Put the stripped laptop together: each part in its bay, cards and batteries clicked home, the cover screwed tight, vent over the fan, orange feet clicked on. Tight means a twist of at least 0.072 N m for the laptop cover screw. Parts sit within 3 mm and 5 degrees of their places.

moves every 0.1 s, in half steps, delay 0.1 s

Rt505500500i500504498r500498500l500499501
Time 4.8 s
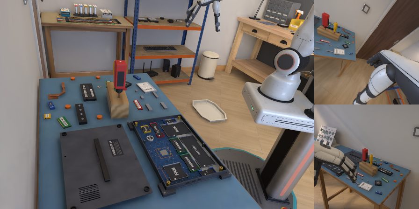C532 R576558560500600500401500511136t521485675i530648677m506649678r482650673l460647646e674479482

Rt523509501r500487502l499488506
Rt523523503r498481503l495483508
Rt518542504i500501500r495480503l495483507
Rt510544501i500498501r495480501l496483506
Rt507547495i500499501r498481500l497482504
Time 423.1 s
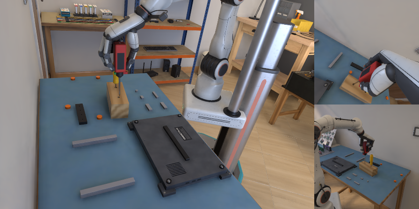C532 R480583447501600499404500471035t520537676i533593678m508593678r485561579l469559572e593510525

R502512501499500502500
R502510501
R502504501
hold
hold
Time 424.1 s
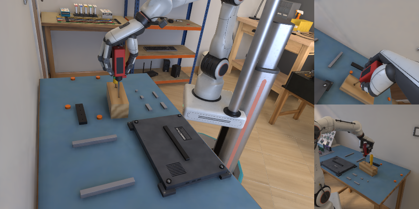C532 R480589447499600498404499470035t518537676i533593677m509595678r485561579l469559572e593510524

R500544500
R504518502
R503512504
R501504503
hold
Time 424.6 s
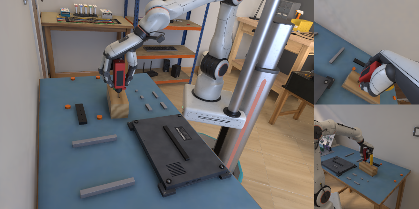C532 R480600447500600498404499471035t520537676i533593677m509594678r485561579l469559572e591511523

hold
R502498501t503534489i499484495m500483493
Rt501512498i500494499m500494499
Rt500499500i500501500m500501500l500500501
R501498503t500499500i499502500l500500501
Rt500499500i499502500m500502500l501500500
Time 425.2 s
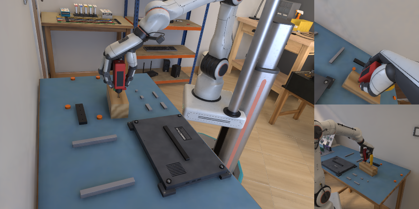C532 R480600447500600498404499471038t520535676i534593678m509594678r485561579l469559572e591511523

Rt500499500i500502500m500502500l501500500
Rt501496500i500505500m500506500r500499502l501499501
Rt501491499i500511500m500511499r500500505l500499502
Rt501491500i500511500m500511499r500499506l501497507
Rt501494500i501508500m500507500r501495507l501498505
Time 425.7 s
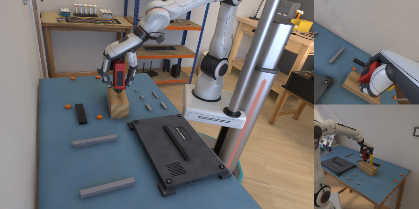C532 R480600447500600498404499471050t520530676i533600678m509602678r486561581l469558574e591511523

Rr500497508l502497505
Rt501500500l501498504
Rr500501505
Rr500500503l501500503
hold
